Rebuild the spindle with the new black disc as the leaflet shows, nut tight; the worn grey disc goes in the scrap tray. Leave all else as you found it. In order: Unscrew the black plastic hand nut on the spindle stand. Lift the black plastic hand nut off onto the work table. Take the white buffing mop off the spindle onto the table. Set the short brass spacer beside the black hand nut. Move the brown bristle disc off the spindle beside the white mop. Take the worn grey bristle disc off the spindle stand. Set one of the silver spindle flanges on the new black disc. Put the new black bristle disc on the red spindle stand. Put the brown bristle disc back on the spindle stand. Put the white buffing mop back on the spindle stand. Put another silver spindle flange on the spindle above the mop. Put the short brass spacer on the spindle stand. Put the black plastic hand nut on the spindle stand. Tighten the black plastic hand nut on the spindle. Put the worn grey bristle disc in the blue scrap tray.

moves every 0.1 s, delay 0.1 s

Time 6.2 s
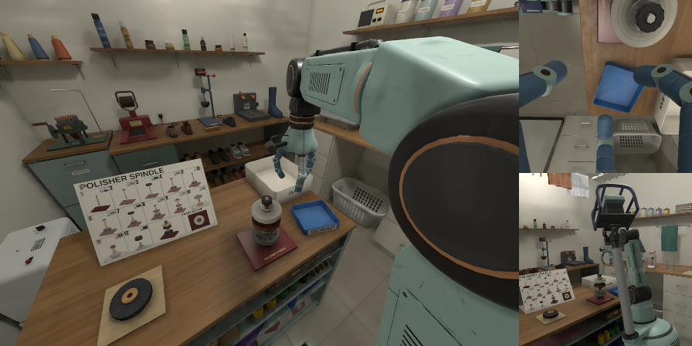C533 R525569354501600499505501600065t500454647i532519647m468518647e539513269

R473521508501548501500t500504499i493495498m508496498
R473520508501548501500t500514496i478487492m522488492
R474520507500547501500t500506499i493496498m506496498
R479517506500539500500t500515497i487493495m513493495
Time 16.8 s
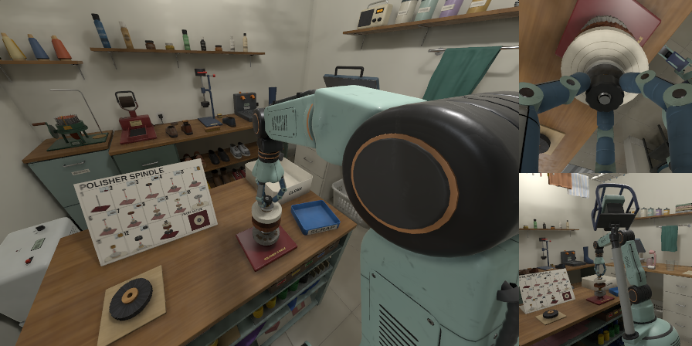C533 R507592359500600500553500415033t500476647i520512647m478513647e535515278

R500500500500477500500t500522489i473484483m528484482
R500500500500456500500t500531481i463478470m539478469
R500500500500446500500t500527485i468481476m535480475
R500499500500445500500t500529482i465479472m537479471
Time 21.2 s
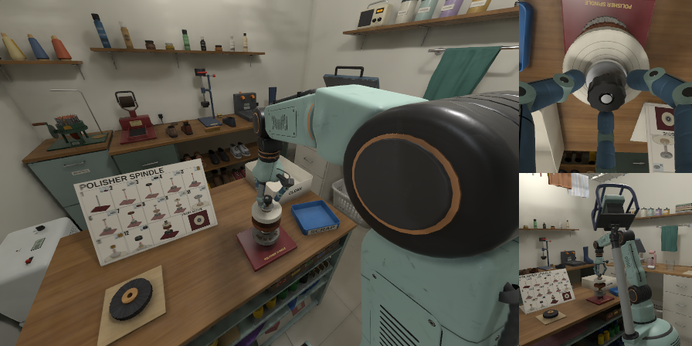C533 R507592359500600500400500502045t500470646i526516646m473516646e535515278

R500500500500555499500
R500500500500555500500
R500500500500555500500
R500500500500555500500
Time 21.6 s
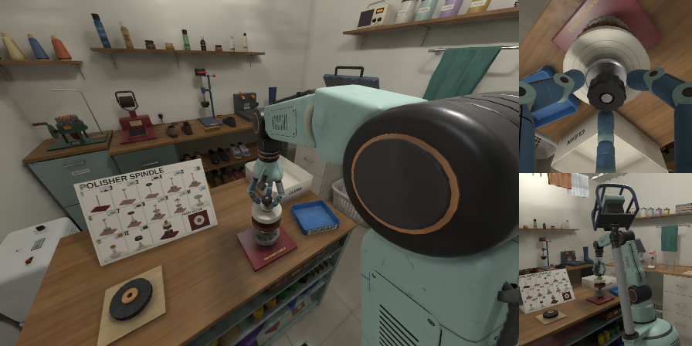C533 R507592359500600500434500575045t500470646i526516646m473516646e535515278

R500500500500555500500
R500500500500555500500
R500500500500556500500
R500500500500555500500
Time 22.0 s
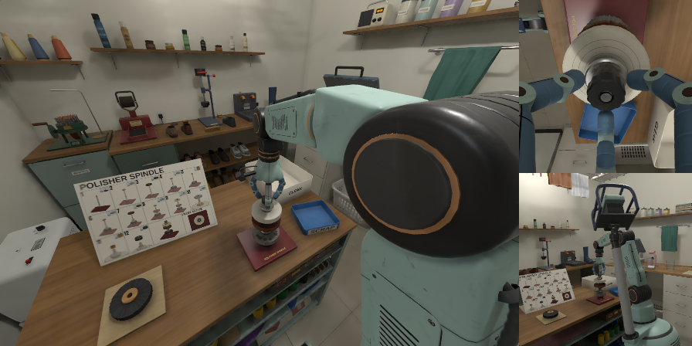C533 R507592359500600500512500599045t500470646i526516646m473516646e535515278

R500500499500555499500
R500500499500555499500
R500500500501556500500
R500500500501555500500
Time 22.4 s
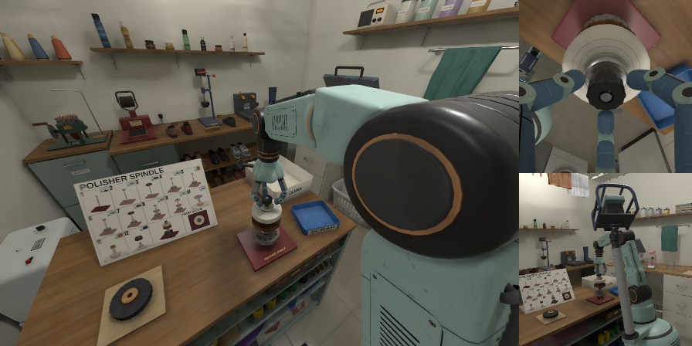C533 R507592358500600500581500558045t500470646i526516646m473516646e535515277

R500500500500555500500
R500500500500556500500
R500500500500555500500
R500500499500555500500t500505500i497497500m504497500
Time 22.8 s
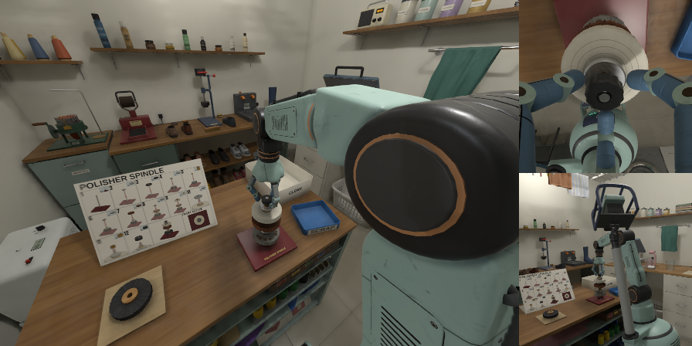C533 R507592359500600500598500479045t500470646i526516646m473516646e535515277

R500500500500555500500
R499500500500551499500t500505500i497498500
R500500500500533499500t500505500i496498500m504498500
R500500500500512500500t500499500i496498500m504498500
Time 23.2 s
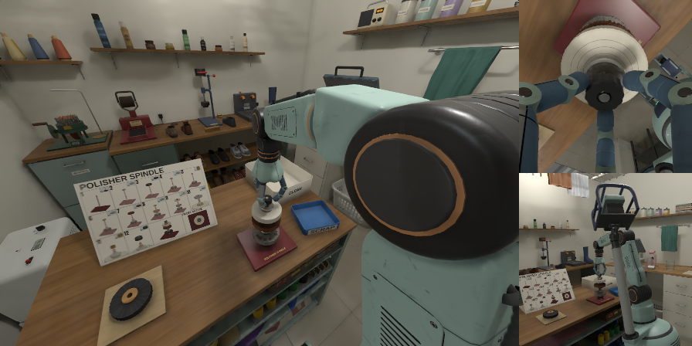C533 R507592358500600500556500417037t500474647i523513646m477513646e535515277

Rt500499500i496498500m504498500
Ri499499500m504497500
R500500500500496500500t500515495i485492493m515491493
R500501500500476500500t500527488i472484482m529484481
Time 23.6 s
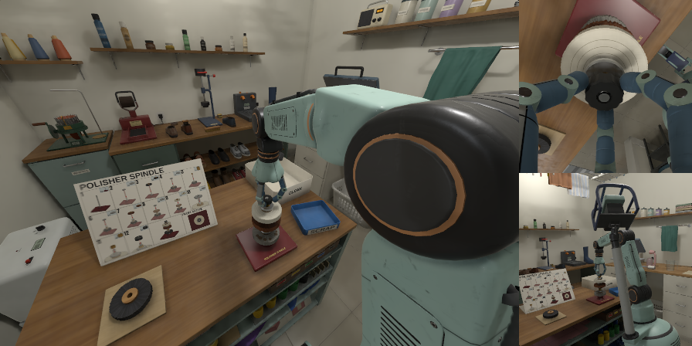C533 R507592358500600500553500415033t500474647i521512647m480511647e535515277

R500500500500456500500t500534480i463479470m537479469
R500500500500446500500t500533480i463477469m538479468
R500500500500445500500t500535477i461476465m540478464
R501499499500444500500t500534478
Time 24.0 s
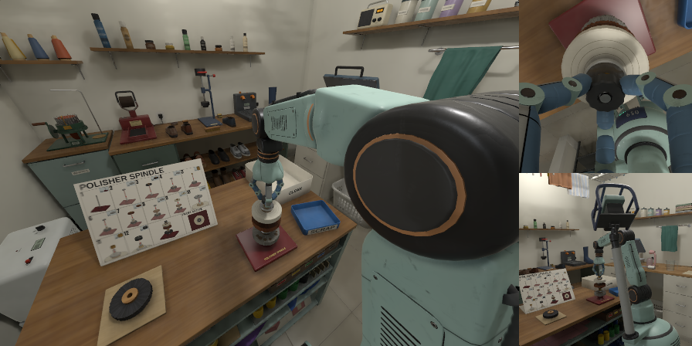C533 R507592358500600500593500464028t500478646i519512645m481511646e535515277

R501499500500445500500
R500499500499444500500
R500499500499444500500
R500499499500445501500
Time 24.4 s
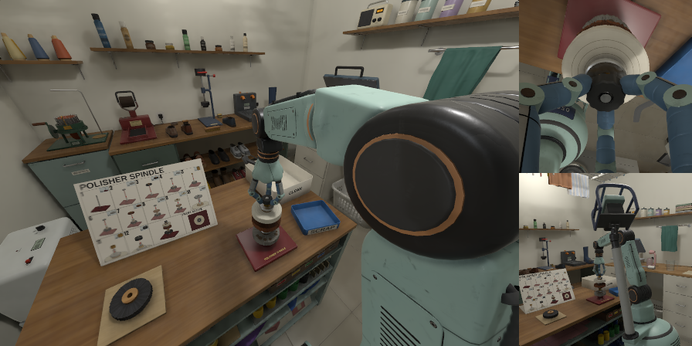C533 R507592358500600500589500545028t500478646i519513645m482511646e535515277

R500499499500444501500
R500499499500444500500
R500499499500444500500
R500499499500445500500
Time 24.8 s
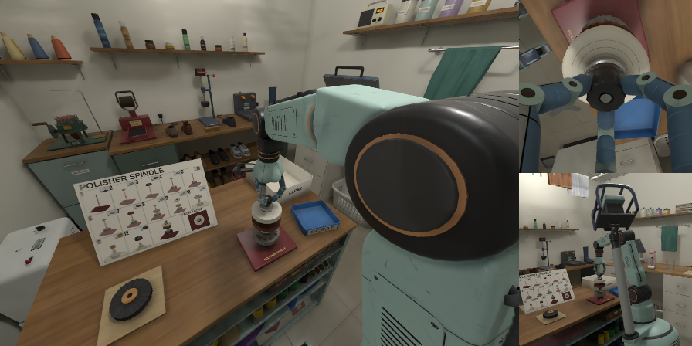C533 R507592358500600501527500596028t500478645i519513645m481511646e535515277

R500499499499445500500
R500499499499444500500
R500499499500444500500
R500499499500445500500
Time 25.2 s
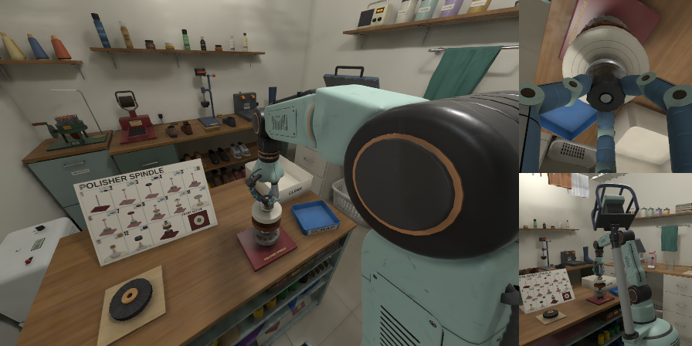C533 R507592358500600500446500584028t500478645i518513645m481511646e535515277

R500499499500445500500t500533479i462474465
R500499499500444500500
R500499499500445500500
R500499499499445500500m541478465
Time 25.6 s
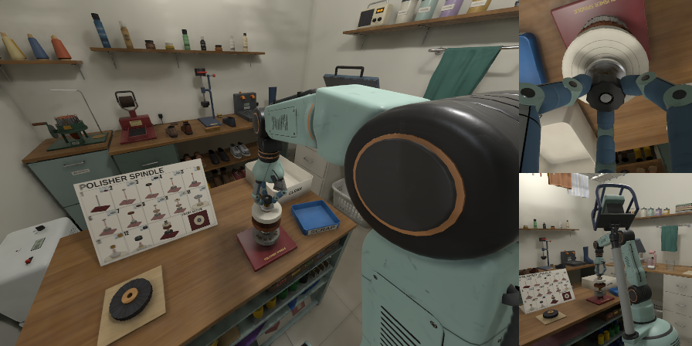C533 R507592359499600500402499517028t500478645i519513645m481511646e535515277

R501499499500444500500
R501499499500444500500
R501499498500444500500
R501499499500444500500
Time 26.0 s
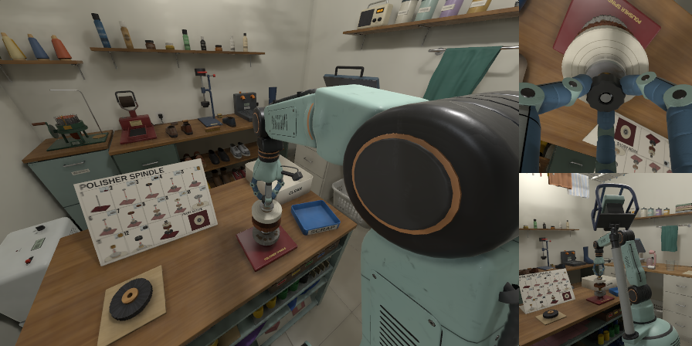C533 R507592359500600500421500438028t500478645i519512645m481511646e535515277

R501499499500444500500t500526486i469479477m533483476
R501499499500444500500t500509496i488492494m513493494
R501499499500448500500t500499500i501500500m499500500
R501499499501468500500t500497500i502502500m498502500
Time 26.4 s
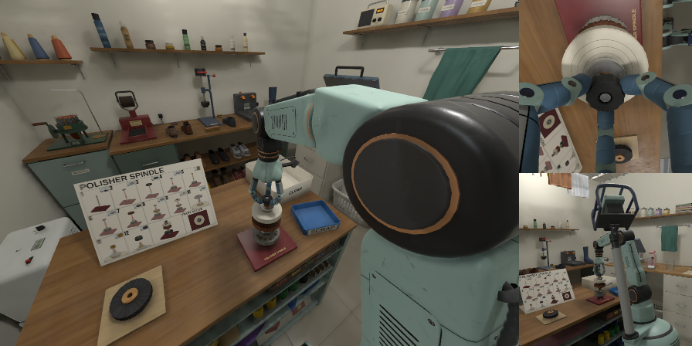C533 R507592358500600499492499400030t500477646i519513646m480511646e535515278

R501500499501489500500t500496500i504502500m497503500
R500500500500498500500t500495500i506502500m495504500
Rt500495500i505501501m495504500
Rt500497500m497502500
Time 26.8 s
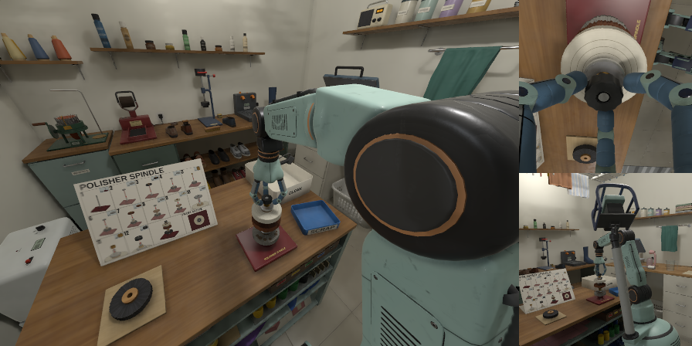C533 R507592358500600500512500401041t500471646i524515646m476514646e535515277

R500500500500504500500
R500500500500523500500i501500500
R500500500500544500500
R500500500500554500500
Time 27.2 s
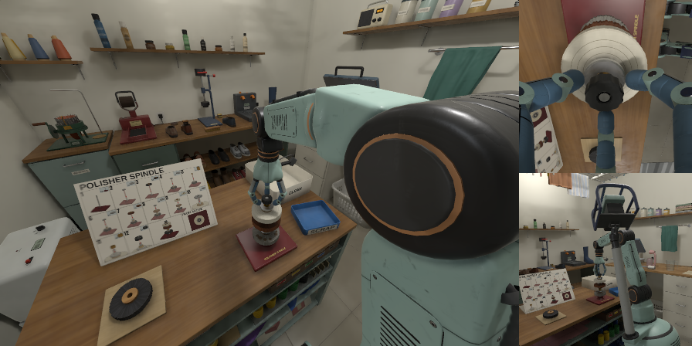C533 R507592358500600500488500401045t500469646i526515646m474516646e535515277

R500500500500555499500
R500500500500556499500
R500500500500556500500
R501500500500555500500
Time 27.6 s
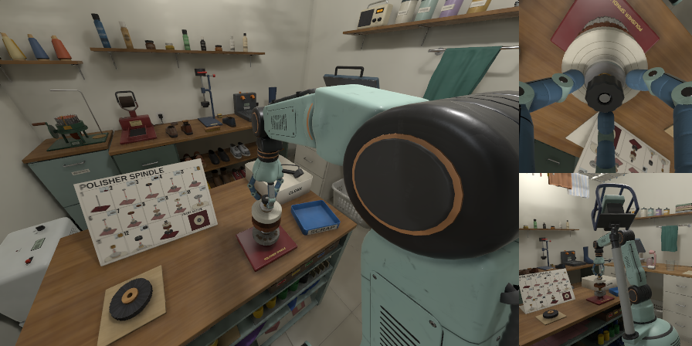C533 R507592358500600500418500442045t500469646i526515646m474516646e535515277

R501500500500555500500
R500500500500556500500
R500500500500556500500
R500500500500555500500
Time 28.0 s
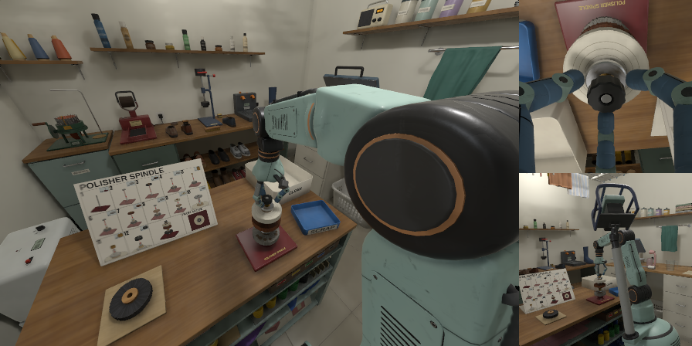C533 R507592358500600500402500522045t500469646i526515646m474516646e535515277

R500500500500555500500
R500500500500555500500
R500500500500556500500
R500500500500555500500
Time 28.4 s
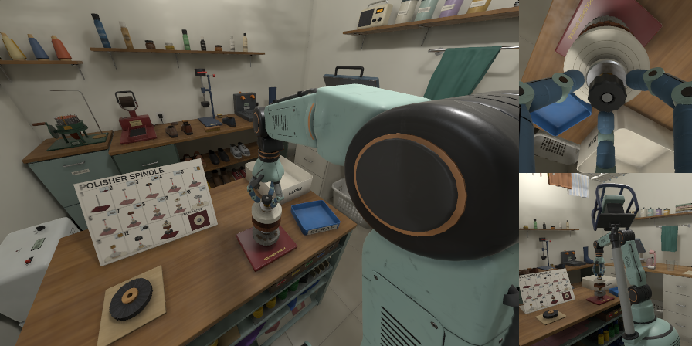C533 R507592358500600500451500587045t500469646i526515646m474516646e535515277

R500500500500555500500
R500500500500555500500
R500500500500555500500
R500500500500556500500
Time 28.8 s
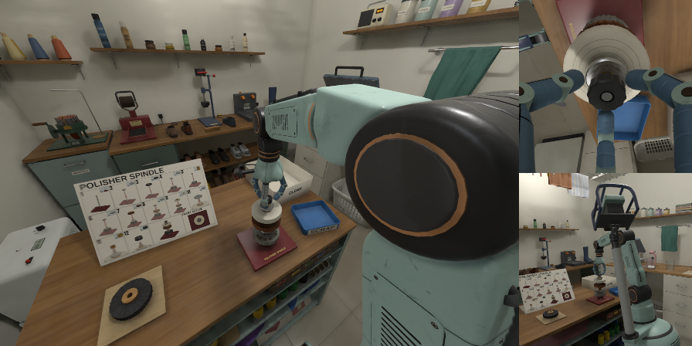C533 R507592358500600500531500595045t500469646i526515646m474516646e535515277

R500500500500556500500
R500500500500556500500
R500500500500556500500
R500500500500555500500
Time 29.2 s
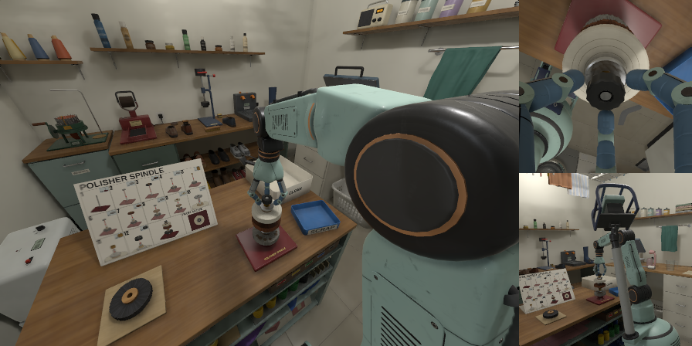C533 R507592358500600500592500540045t500469646i526515646m474516646e535515277

R501500500500555499500
R501500500500556499500
R500500500500556500500t500504500i496498500m504497500
R500500500500555500500
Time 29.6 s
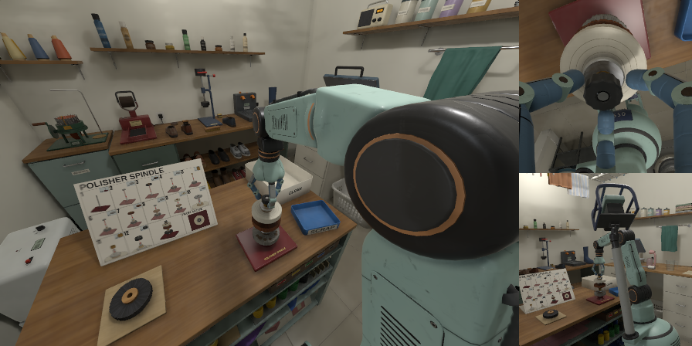C533 R507592358500600500591500459045t500469646i526515646m474516646e535515277

R500500500500552500500i496498500
R500500500500533500500t500504500i496498500m504498500
R500500500i496498500m504498500
Rt500499500i496498500m504498500
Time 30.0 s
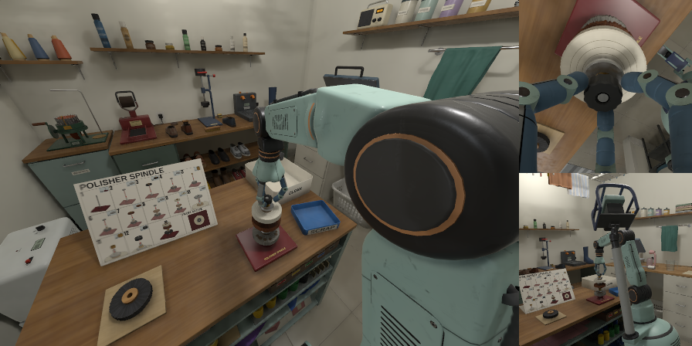C533 R507592358500600500552500415035t500474646i521513646m478513647e535515277

Rt500498500i496497500m499500500
R500500500500496499500t500508498i491495496m510494496
R500500501500477500500t500523491i475485484m527484484
R499500501500456500500t500528486i469482477m533481477
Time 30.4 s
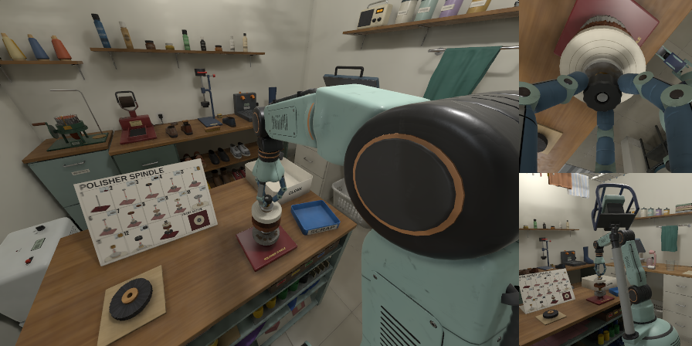C533 R507592358500600500558500418031t500474646i518511646m479512647e535515277

R500500500500447500500t500527485i468481475m534481475
R500500499500445500500t500530483i466479472m537479471
R500499499500445501500t500532481i463477467m539477467
R500499499500444501500t500534479i461476465m540476465
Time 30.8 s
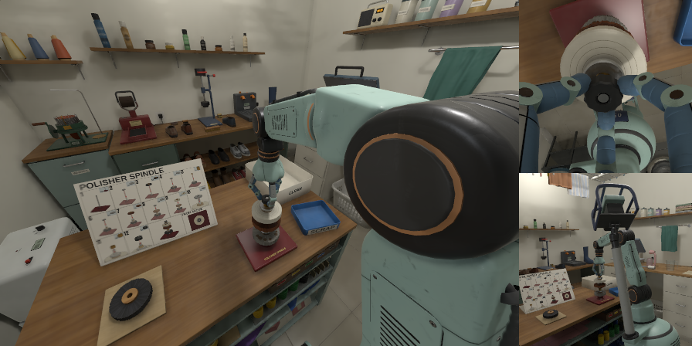C533 R507592359500600500599500483029t500476646i517511646m481512646e535515277

R500499499500444500500
R500499498500444500500i461477465
R501499498500444500500
R501499498500444500500
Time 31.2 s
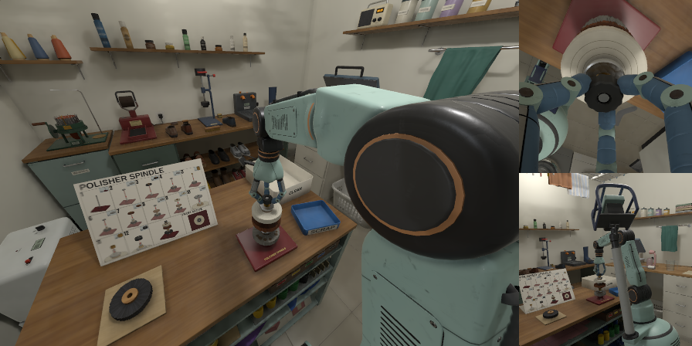C533 R507592359500600501579500562028t500477645i518511646m482512646e535515277

R501499498499444500500
R502499498499445500500
R502499498500445500500
R502499498500445500500
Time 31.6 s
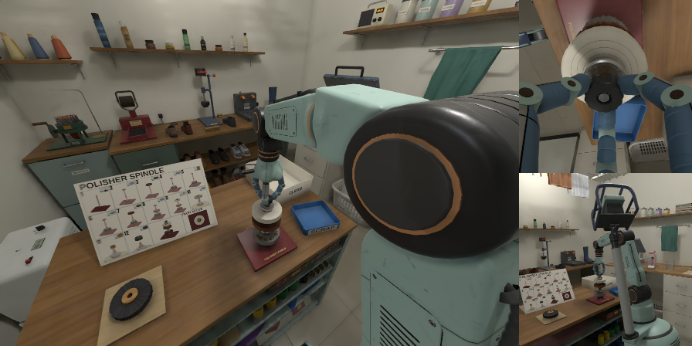C533 R507592359500600500507500600028t500477645i518511646m482513646e535515277

R503499499500444500500
R503499499499445500500
R503499499500445500500
R503499499500444500500
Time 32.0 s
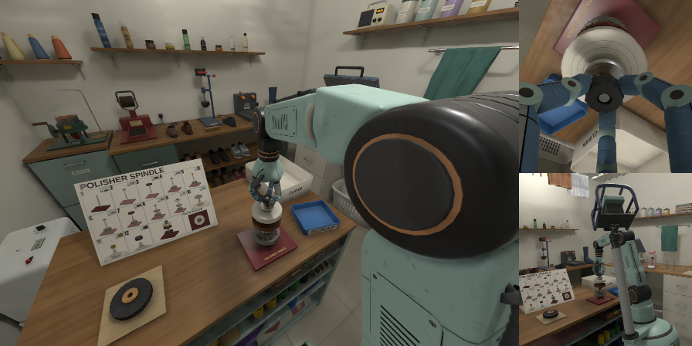C533 R507592359499600500431500572028t500477645i518511646m482513646e535515277

R503499500500444499500
R503499500500445499500
R503499500500445500500
R503499501500445500500
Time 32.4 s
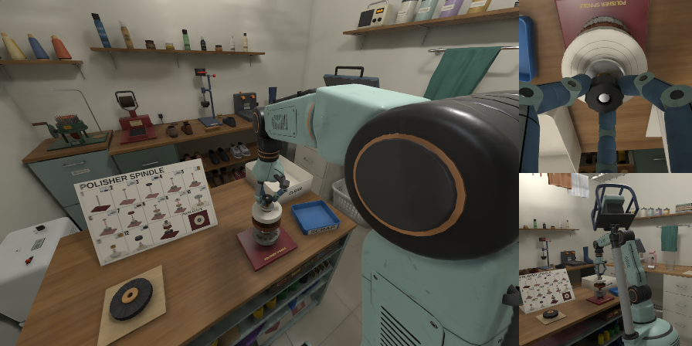C533 R507592358500600500400500497028t500477645i517511646m481513646e535515277

R502499501500445500500
R502499501500445499500
R502499501500444499500
R502499501500444500500t500525486i468481476m532479476
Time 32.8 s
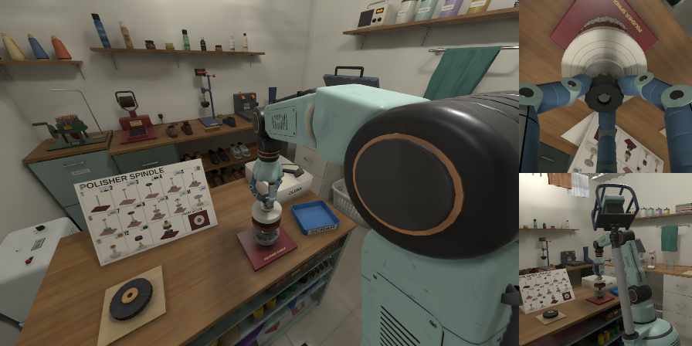C533 R507592358500600500435500424028t500477645i517511645m481513646e535515277

R501499501500445500500t500509496i488493494m513492494
R501499501500448500500t500499500i501500500m500501500
R501500501500467500500t500497500i503501500m498502500
Rt500496500i504502500m497503500
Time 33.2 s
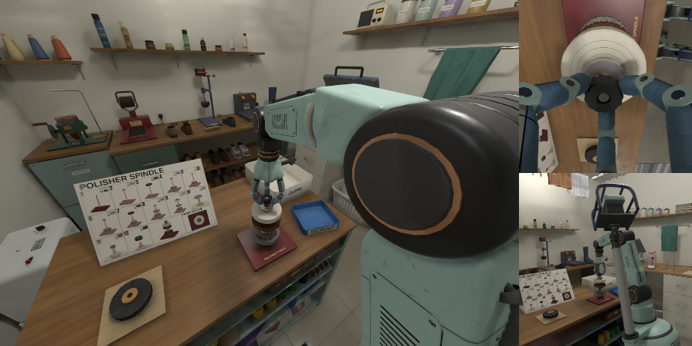C533 R507591359500600500507500400032t500475646i518513646m479514646e535515277

R500500500t500494500i508503500m495502500
Rt500496501m495502500
R500500500500504500500m497500500
R500500500500523500500
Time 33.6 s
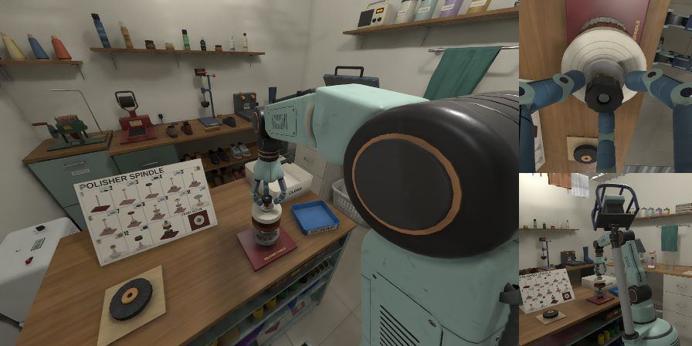C533 R507592359500600500510500401044t500470646i525515646m474516646e535515277

R500500500500543500500
R500500500500553500500
R500500500500555500500
R500500500500554499500
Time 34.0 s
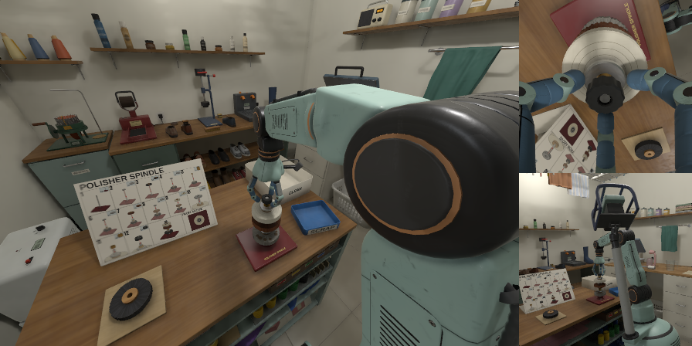C533 R507592359500600500449500414046t500470646i527516646m473516646e535515277

R500500500500554499500
R499500500500555500500
R500500500500554500500
R500500500500555500500
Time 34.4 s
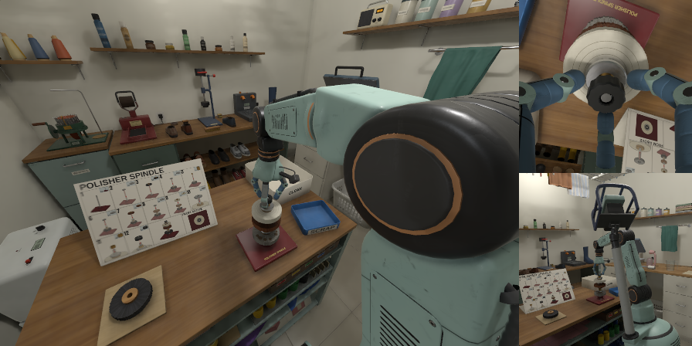C533 R507592359500600500402500479046t500470646i527516646m473516646e535515277

R500500500500555500500
R500500500500554500500
R500500500500554500500
R500500500500555500500
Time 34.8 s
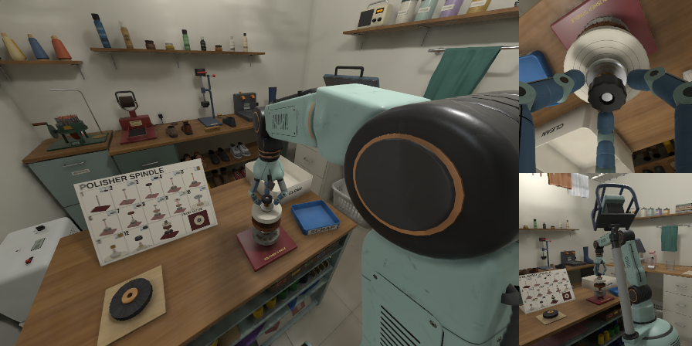C533 R507592359500600500418500557046t500470646i527516646m473516646e535515277

R500500500500555500500
R500500500500554500500
R500500500500555500500
R500500499500555500500
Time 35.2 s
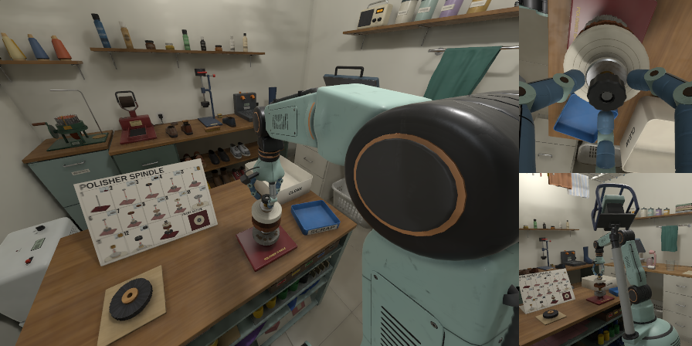C533 R507591359500600500486500599046t500470646i527516646m473516646e535515277

R500500499500555500500
R500500500500555500500
R500500500500555500500
R500500500500555500500
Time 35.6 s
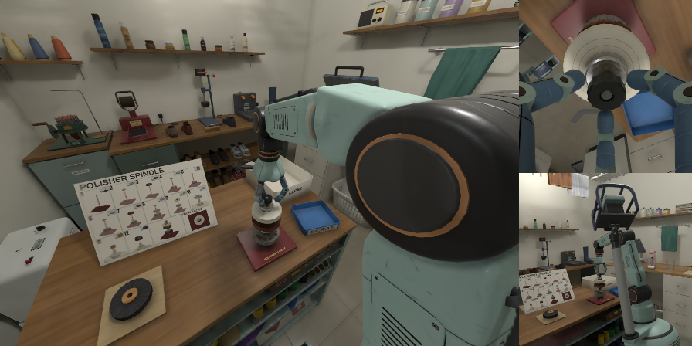C533 R507591358500600500563500577046t500470646i527516646m473516646e535515277

R499500500500555500500
R499500500500555500500
R500500500500554500500t500504500i497498500m504497500
R500500500500555500500
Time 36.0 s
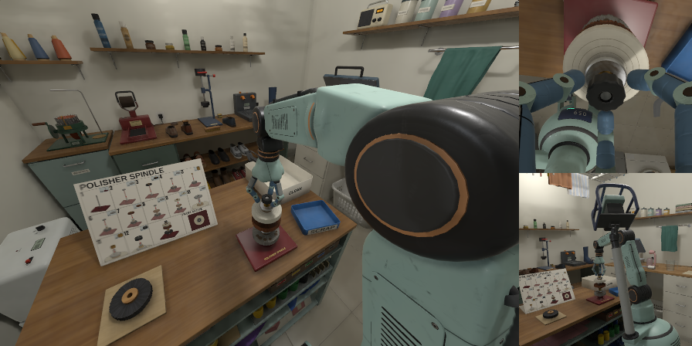C533 R507591358500600500600500505045t500470646i527516646m474515646e535515277

R500500500500551499500t500504500m504498500
R500500500500532499500t500504500i497498500m504498500
R500500500500511500500t500504500i497498500m504498500
Rt500499500i497498500m504498500
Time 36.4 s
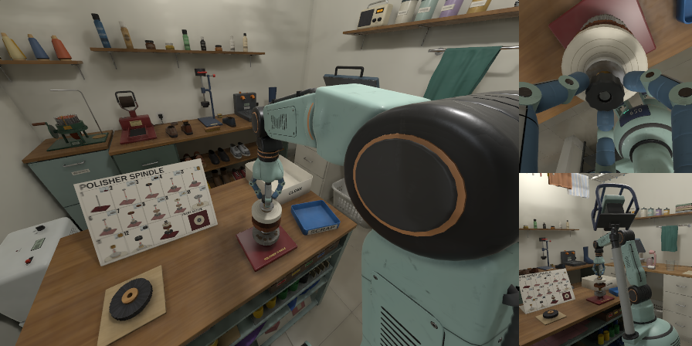C533 R507591358500600500586500449036t500475647i523514646m478512647e535515277

Ri497498501m504498500
R501500500500496500500t500499500i497498501m500500499
R500500500500477500500t500508498i493496497m508495496
R500500500500456500500t500521491i478488487m523487486
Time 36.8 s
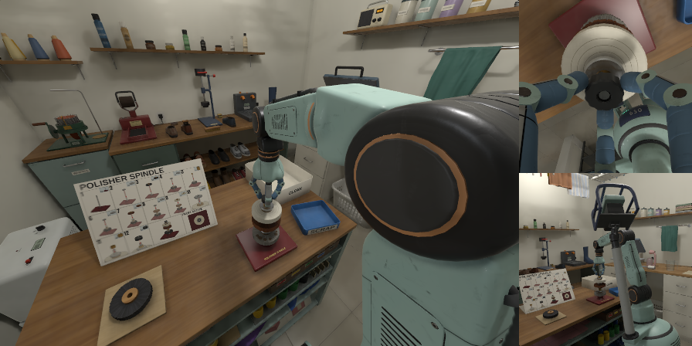C533 R507591358500600500589500454034t500473647i521512647m480511647e535515277

R500500500500446500500t500529485i469481477m533482477
R500500500500445500500t500531482i465478472m537480472
R500499500500445500500t500533479i463476467m539478467
R500499500500445501500t500534478i462475465m540477465
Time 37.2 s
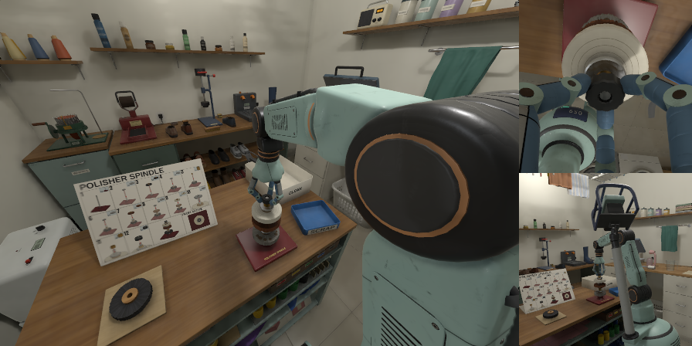C533 R507592358500600501595500531029t500477646i519513646m482510645e535515277

R499499500499445501500
R499499500500445500500t500534479
R499499499500445500500
R499499499500445500500
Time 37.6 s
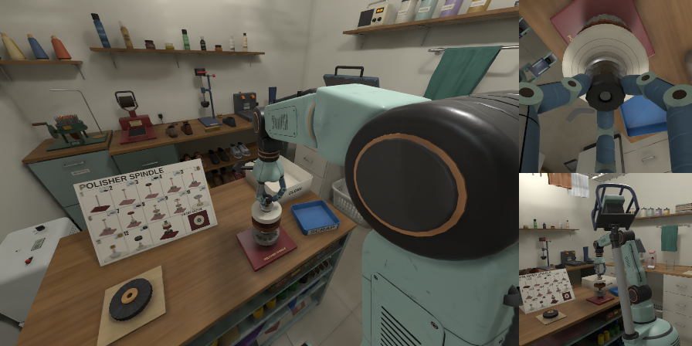C533 R507592358500600501542500591028t500477645i519513646m482510645e535515277

R500499499499445500500
R500499499499445500500
R500499499500445500500
R500499498500444501500
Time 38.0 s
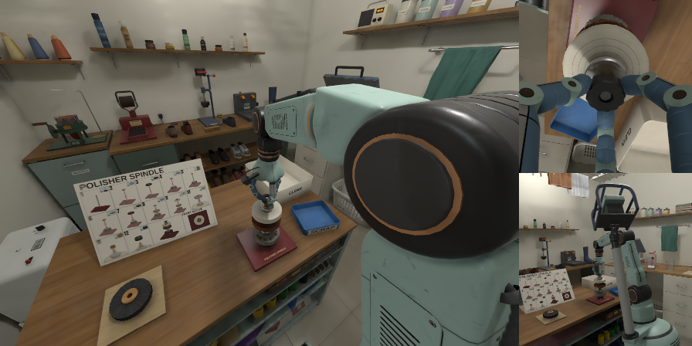C533 R507592359500600500462500593028t500477645i519513646m482511645e535515277

R500499498499445500500
R500499498499445500500
R500499498500445500500
R501499498500444500500i463474466m541478465
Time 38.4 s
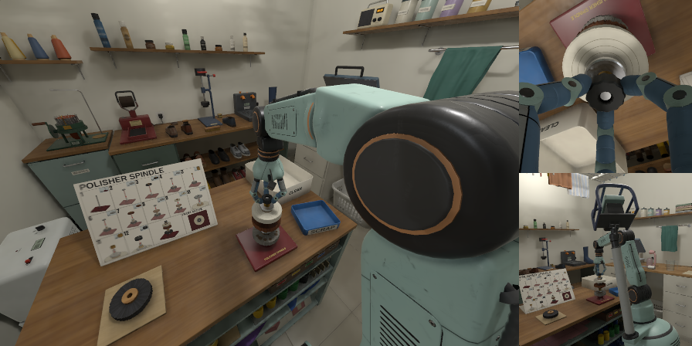C533 R507592359500600500406500535028t500478645i518513646m482510645e535515277

R501499498500445500500
R501499498499445500500
R501498498500445500500
R501498498500445500500
